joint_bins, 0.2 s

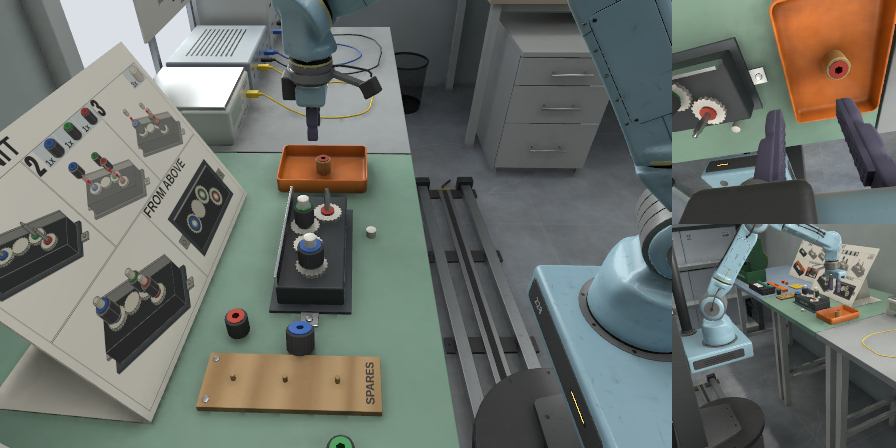R joints 20 29 -2 88 -19 73 -42, 563 -195 124, 1 0 -100, -1 -100 0, 39. Torso joints 385. Camera 499 474 491, 3 -77 -64, -100 -3 -1

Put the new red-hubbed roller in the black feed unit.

113 127 130 130 128 128 146 137 128
